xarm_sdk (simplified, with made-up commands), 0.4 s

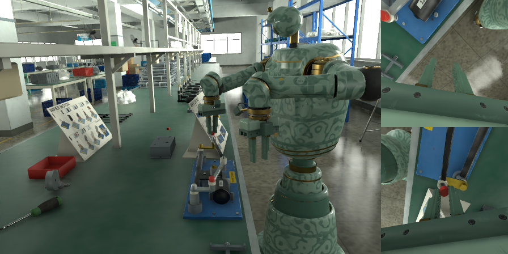R 456 31 160, 0 1 -100, 96 26 0, 17. L 414 444 181, -1 0 -100, -96 -26 1, 33. Base. Camera 760 1255 500, -16 -96 -25, -98 18 -4
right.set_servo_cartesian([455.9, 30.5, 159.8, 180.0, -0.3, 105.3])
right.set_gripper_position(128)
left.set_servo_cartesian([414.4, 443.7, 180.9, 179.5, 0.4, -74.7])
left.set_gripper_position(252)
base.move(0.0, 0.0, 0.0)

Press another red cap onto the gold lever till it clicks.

right.set_servo_cartesian([454.3, 32.0, 149.0, 180.6, 0.0, 105.3])
right.set_gripper_position(0)
left.set_servo_cartesian([414.4, 443.8, 180.9, 179.5, 0.4, -74.7])
base.move(0.0, 0.1, 0.0)
